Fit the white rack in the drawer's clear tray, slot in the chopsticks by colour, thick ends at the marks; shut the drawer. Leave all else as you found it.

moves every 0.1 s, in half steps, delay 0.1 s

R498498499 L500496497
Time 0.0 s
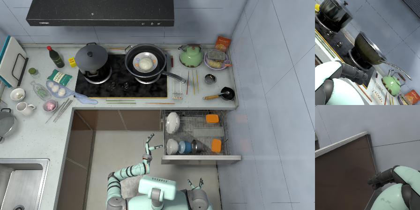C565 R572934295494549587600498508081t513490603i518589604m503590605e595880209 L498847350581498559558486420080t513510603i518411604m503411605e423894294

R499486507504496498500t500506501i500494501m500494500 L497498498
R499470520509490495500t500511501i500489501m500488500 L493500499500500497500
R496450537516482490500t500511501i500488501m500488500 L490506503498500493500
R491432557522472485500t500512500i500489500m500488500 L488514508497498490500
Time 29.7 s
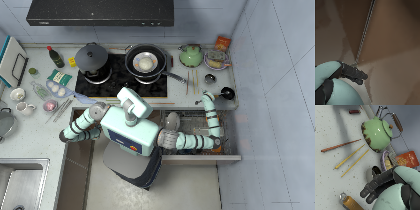C565 R589857437522598498496504600024t512521605i518557605m503558605e589830343 L377941411549557566580440493080t513510603i518411604m503411605e347841356

R489434568498454493500 L487516487499486504500
R483442573501454493500 L490516484499486504500
R472452577501454493500 L491516483499486504500
R466460578501456493500 L492518481499486504500
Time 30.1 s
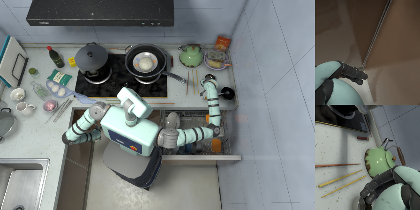C565 R586843453526596505461506592024t512521605i518557605m503558605e588824360 L374945408539559570582443502080t513510603i518411604m503411605e351844353

R459468580501462493500 L495518481499488504500
R454476576502468494500 L495516481499488504500
R456480565504478495500 L498514483500490503500
R464484551502490497500 L501510486500492503500
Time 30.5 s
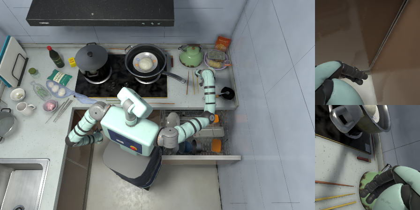C565 R577837471528595512437508577024t512521605i518557605m503558605e581820380 L373950404531561573583446510080t513510603i518411604m503411605e355847350

R475488534501496498500 L502506488499494502500
R485490519 L501504493
R494492508 L501502496500498500500
L500498497
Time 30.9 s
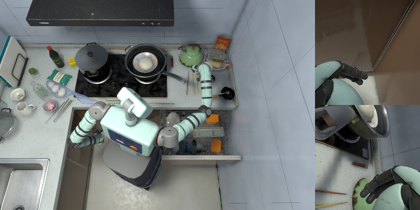C565 R572835478528595514435509575024t512521605i518557605m503558605e575817389 L373952402528561574583446513080t513510603i518411604m503411605e358849349

hold
hold
hold
R498498499
R498502499 L498502499
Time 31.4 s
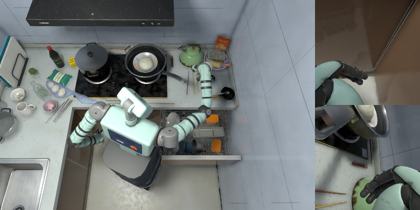C565 R572835478528595514435508575024t512521605i518557605m503558605e575817389 L373951402527561574583446514080t513510603i518411604m503411605e358849349

R500512500e502520504 L498510499e504512498
R500528500e506534505 L500524497499500502500e506524499
R500542500e513544503 L500536497e506534505
R500546500500500500500e514546501 L500544497e509540507
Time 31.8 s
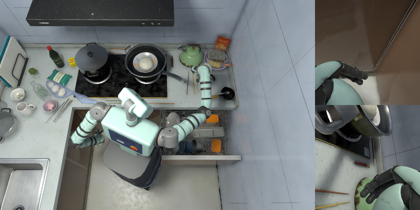C565 R572841479528595514435509575024t512521605i518557605m503558605e576821390 L372956402527562574584447514080t513510603i518411604m503411605e359852349

R501546498e514546501 L500544497e511540506
R500536497e516540502 L500536497500500500500e506534505
R500534497499500502500e515540504 L498534499e505534507
R500536497e515542504 L498536499e505536507
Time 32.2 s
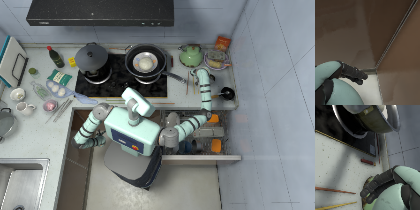C565 R573851479528595513435509575024t512521605i518557605m503558605e579831390 L372966401527562574584447514080t513510603i518411604m503411605e361861351

R498536499500500500500e517542504 L498538499e507536508
R498536499e517542504 L500538500e507536508
R498536499e516542505 L500536500e505534507
R500532497e516540505 L500534497e506534505
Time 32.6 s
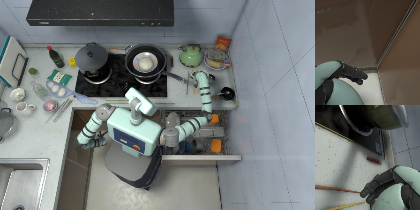C565 R573861479528595513435509575024t512521605i518557605m503558605e583841390 L372975401527562574584447514080t513510603i518411604m503411605e362869352

R500532497e517538504 L500536497e508534506
R500532497e517536504 L500534500e507534508
R498530499e517536504 L500534500e507534508
R497524498e519532505 L500532500e507532508
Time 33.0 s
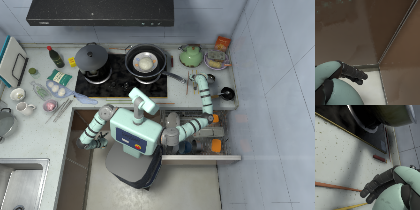C565 R573869479528595513435509575024t512521605i518557605m503558605e587850391 L372983401527562574584447514080t513510603i518411604m503411605e364876354

R498516496501500498500e520528503 L500524503e503526505
R498500496e514510501 L502510504501500498500e502514501
R498492496e506498499
L498498499503500500500
